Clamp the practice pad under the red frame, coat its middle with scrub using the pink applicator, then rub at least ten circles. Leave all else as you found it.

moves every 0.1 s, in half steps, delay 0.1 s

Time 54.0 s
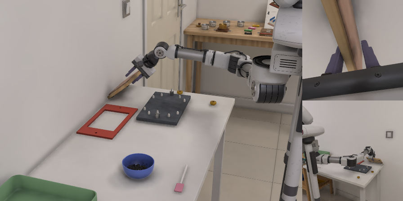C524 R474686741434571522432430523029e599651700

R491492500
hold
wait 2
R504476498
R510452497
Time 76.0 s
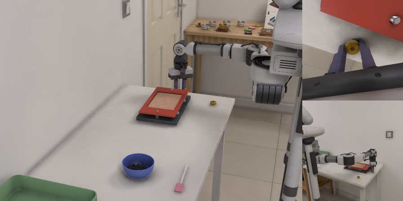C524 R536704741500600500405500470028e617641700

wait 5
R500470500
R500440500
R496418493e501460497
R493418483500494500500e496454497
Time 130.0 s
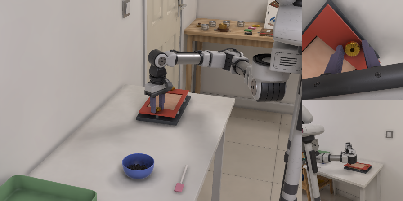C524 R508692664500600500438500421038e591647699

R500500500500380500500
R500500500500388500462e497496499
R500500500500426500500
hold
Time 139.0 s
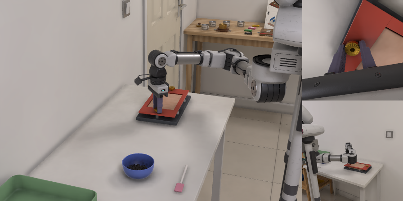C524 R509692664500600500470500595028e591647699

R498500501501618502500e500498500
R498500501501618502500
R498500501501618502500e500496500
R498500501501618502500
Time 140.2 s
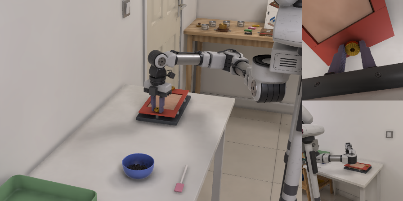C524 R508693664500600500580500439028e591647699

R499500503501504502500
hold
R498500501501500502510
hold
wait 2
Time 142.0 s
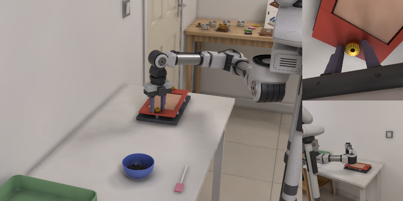C524 R508693664500600500585500553038e591647699

R500500500499388498500
R499500498500388500500e497498499
R500500500500388500500
R500500500502388499500e497494499
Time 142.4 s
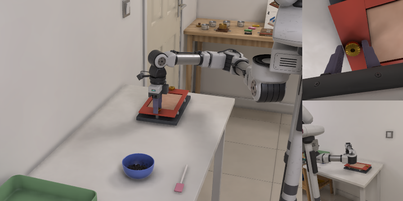C524 R508693664500600500520500598038e591647699

R500500500500388500500
R500500500500386500500
R501502502500386500500e500500500
R500500500500388500500
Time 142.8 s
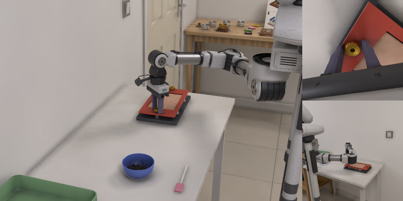C524 R508693664500600500442500582038e591647699

R500500500500388500500e497494499
R500498500500388500500
R500500500500394500462
R500500500500432500500
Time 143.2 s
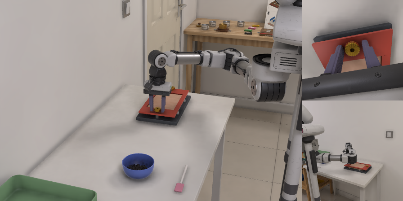C524 R508692664500600500401500514038e591646699

hold
R500500500
hold
hold
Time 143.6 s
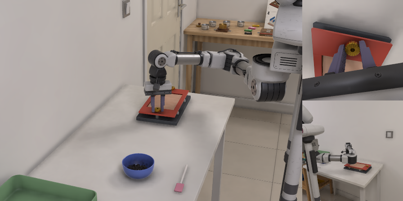C524 R508693664500600500401500484028e591647699

R498500501501508502500
R498500501501544502500e500494500
R498500501501586502500
R498500501501608502500e497496499
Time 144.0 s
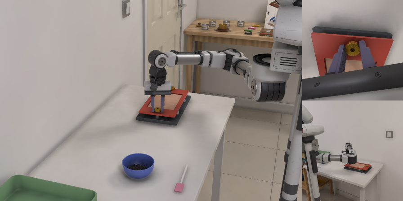C524 R508693664500600500400500505028e591647699

R498500501500614500500
R498500501501614502500e497498499
R498500501501614502500
R498500501501614502500e497498499
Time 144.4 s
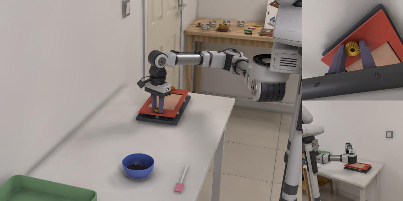C524 R509693664500600500434500575028e591647699

R498500501501614502500
R498500501501614502500e500496500
R498500501501614502500
R498500501501614502500e500498500
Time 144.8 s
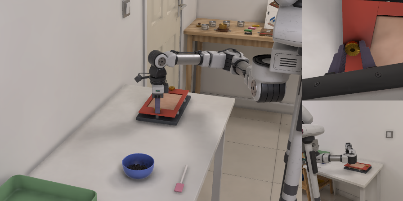C524 R509693664500600500510500600028e591647699

R498500501501614502500
R498500501501614502500e503498501
R498500501501614502500
R498500501501616502500e500498500
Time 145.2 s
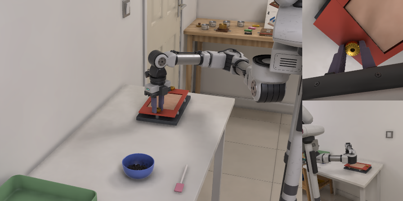C524 R508693664500600500579500562028e591647699

R498500501500616500500
R500500500500616500500e497500499
R499500498498616501500
R499500498499614503500e503502501
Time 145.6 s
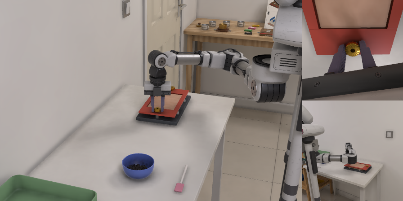C524 R509693664500600500599500485029e591647699

R498500501501608502500
R498500501500570500500
hold
hold
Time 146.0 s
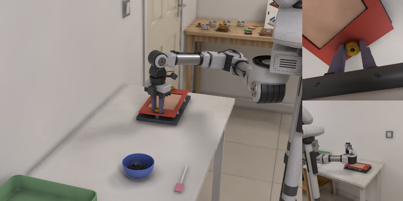C524 R508693664500600500573500432029e591648699

hold
R500500500500502500516
hold
hold
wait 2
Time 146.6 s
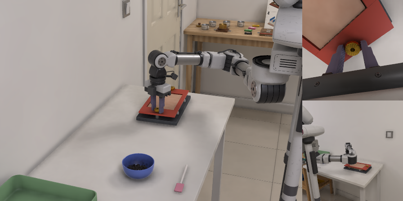C524 R508693664500600500572500431041e591648699

hold
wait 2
R500472500
R501442497500496500486
R502434492504476498500e496410497
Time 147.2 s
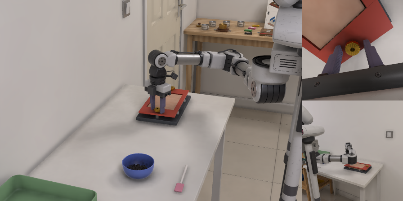C524 R508691664500600500572500431045e591647699

R504444486505452497500e499388494
R505454484509426495500e494420492
R505462479511406494500e487464493
R504468478514396497500e487478493
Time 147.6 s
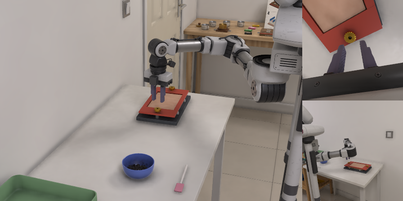C524 R509679662501600504590501457031e590630698

R504468478515396499500e502456492
R504468478514396501500e512456493
R503466476513394502500e515478499
R499468473510394506500e518502504
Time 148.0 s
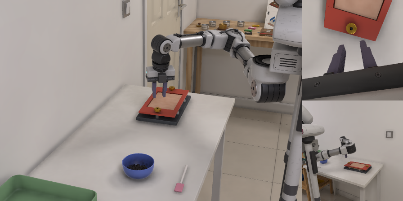C524 R510672657495599514595501530031e589622697

R499470473509396509500e522514507
R500470470508396511500e526528511
R502468470508394511500e524538512
R503468467504394512500e523540510
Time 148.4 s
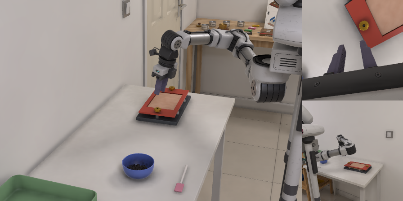C524 R510665651478597511548501588031e594625698

R503470467502396512500
R504470464499396514500
R505468463496394514500
R507468462494394510500
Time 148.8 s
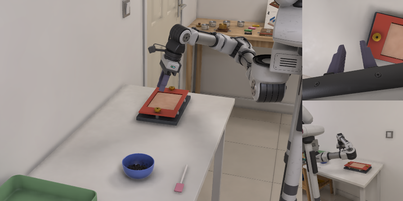C524 R511658644467594491474500597031e597635700

R510470463491396509500e469544496
R512474467491408509500e465534494
R511476474492424506500e462526493
R509484482495446503500e467514493
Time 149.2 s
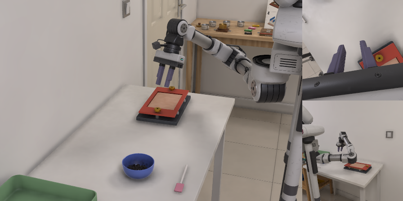C524 R513652637477591464416500555031e592645699

R505490488496464502500
R502494495498482501500
hold
hold
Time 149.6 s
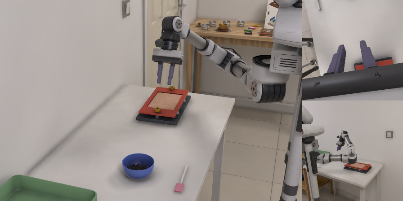C524 R514649634487589456404500528031e586647698

hold
B498502500
B493508500
B486517500
B479526500
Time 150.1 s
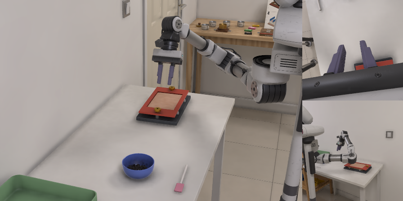C524 R514649633487589456404500528031e587647697

B474533500
B471537500
B470538500
B471536500
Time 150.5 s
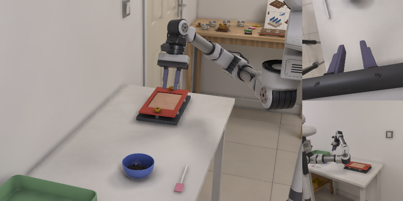C524 R520649617487589456404500528031e592647681

B474531500
B480524500
B487516500
R499502503 B494508500
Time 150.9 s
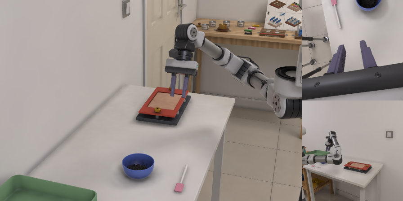C524 R526649601487589457404500528031e598647665

hold
hold
hold
hold
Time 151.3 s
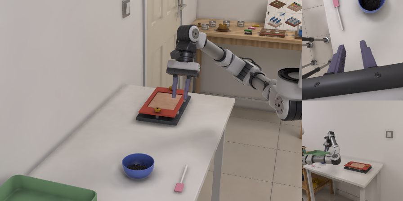C524 R527649599487589457404500528031e599647663

hold
R502518483504500498500
R505538463508500498500
R509558443513498495500
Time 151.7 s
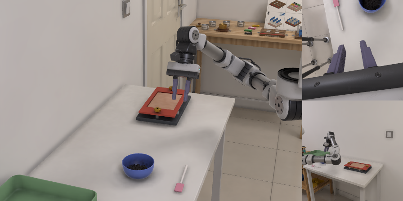C524 R527652596488590458404500528031e599647663

R510570429516498496500e470498491
R513580421518498495500
R513584418518498495500
R513582421518498495500
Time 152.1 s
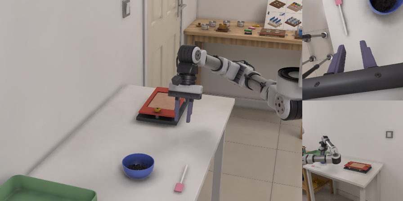C524 R530667581491595469404500527031e593648661

R512572428516498496500e442492476
R509556443512498496500
R506540460508498498500
R503520480
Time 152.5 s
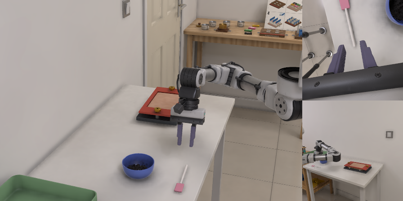C524 R532681568495598479403500525031e581647656

R501506493502500499500
hold
hold
hold
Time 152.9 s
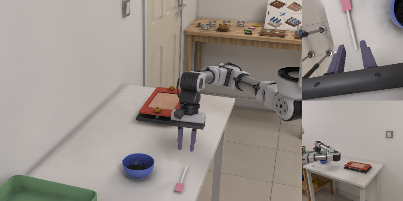C524 R532682566495598480403500525031e578647654

hold
R498528496492500502500
R496556493487500505500
R497572490482498505500
R497570490482498505500e540566508
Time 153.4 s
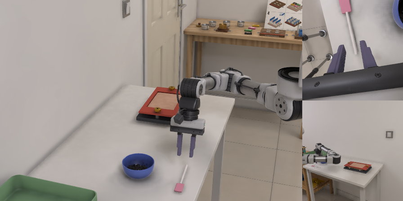C524 R532690565493596474403500525031e581653655

R499558494488500504500
R499544498
R499534498498500501500
R500532500
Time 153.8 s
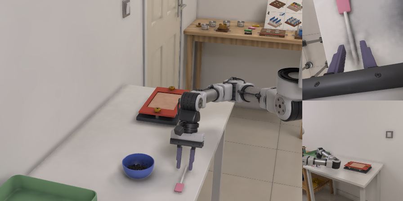C524 R532701564491594467403500525031e587664656

R500520500
hold
hold
R500506500500500500470
hold
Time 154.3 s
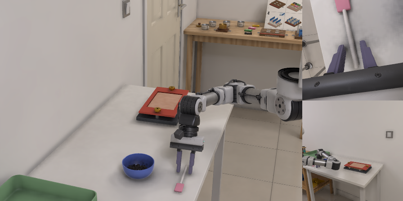C524 R532704564491594466403500525030e588667656

hold
hold
hold
hold
hold
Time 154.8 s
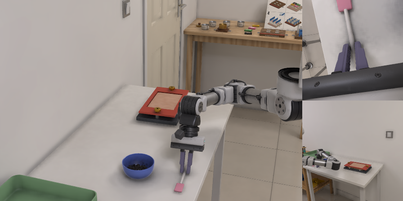C524 R532704564492594466403500524008e588667656

hold
hold
hold
R496476500
R496446500
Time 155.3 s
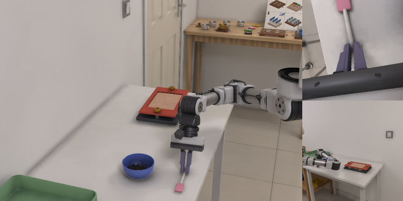C524 R532704564492594466403500524007e588667656

R498420501e478450501
R494414506502500499500
R467422520506500499500
R438440537512500496500
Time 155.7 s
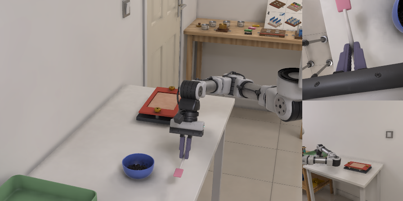C524 R530688565491594468403500525007e584658656

R415460554518500495500
R401474561520500494500e452446478
R399482562520500496500e453446475
R405484559520502496500e456452473
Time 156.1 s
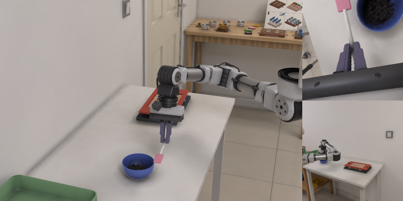C524 R512680576495598479403501524007e575647653

R426488548517502498500
R446492535511500499500
R472498519
R489500506503500501500
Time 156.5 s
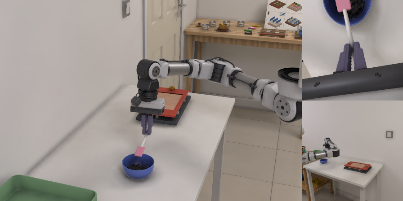C524 R498677585497599489403500525007e567640648

hold
hold
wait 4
R498502501
hold
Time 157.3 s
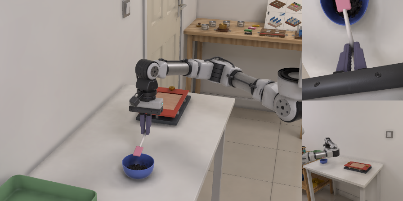C524 R497677585497599490403500525007e567640647

R500500500
hold
R499504498508500498500
R499514494524500494500
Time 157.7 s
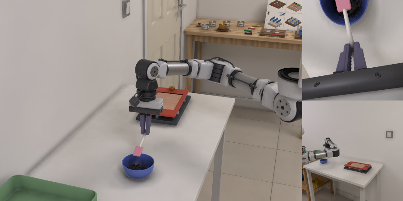C524 R497678585497599490403500525007e567640647

R499522489536500490500e459448461
R499524489540500490500e458420450
R498520492534500491500e465424451
R498518492522500495500e476452463
